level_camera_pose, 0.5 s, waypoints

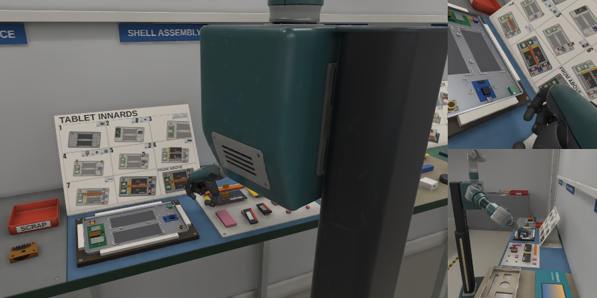R -66 491 879, -10 99 7, -84 -12 52, 18, tips 17 24 106, 17 70 108, 6 44 74, -10 40 66, -21 39 59. Base. Camera 530, 0 35 94, 100 0 0
R484623470490599507416488552018t500500500i500500500m500500500r500500500l500500500 B500500500

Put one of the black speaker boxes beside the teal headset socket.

R504622464487597521401487499018m500500499
